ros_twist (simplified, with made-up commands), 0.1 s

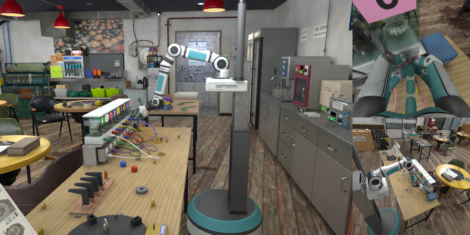R 734 -13 964, 81 -21 -55, -59 -35 -73, 14, tips 0 -24 147, 12 -3 142, 6 9 143, 5 -9 130, -13 2 141. Base. Camera 137 2084 1418, 12 -97 -21, -99 -12 -1

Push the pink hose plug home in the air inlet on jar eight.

twist: {linear: {x: 0.000, y: 0.000, z: 0.000}, angular: {x: 0.00, y: 0.00, z: 0.00}}
gripper: {position: 0.007}
thumb: {thumb_x: 0.000, thumb_y: 0.000, thumb_z: 0.000}
index: {index_x: 0.255, index_y: -0.076, index_z: 0.108}
middle: {middle_x: 0.143, middle_y: 0.214, middle_z: 0.102}
ring: {ring_x: -0.068, ring_y: 0.098, ring_z: 0.105}
little: {little_x: -0.267, little_y: -0.019, little_z: 0.097}
cmd_vel: {linear: {x: -0.004, y: 0.000}, angular: {z: 0.00}}
